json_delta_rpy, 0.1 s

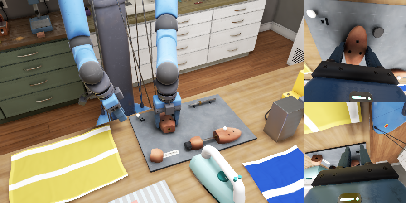R 430 -194 69, 5 34 -94, -99 17 0, 29. L 518 -47 34, 0 0 -100, 30 95 0, 63. Base. Camera 1121 -423 733, -68 36 -64, 49 87 -3

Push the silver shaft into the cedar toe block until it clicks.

{"right": {"position": {"x": 3.1, "y": 18.2, "z": 2.9}}, "left": {"position": {"x": 4.9, "y": 11.0, "z": 8.2}, "rotation": {"roll": 0.0, "pitch": 0.0, "yaw": -4.0}, "grip": 0.57}}
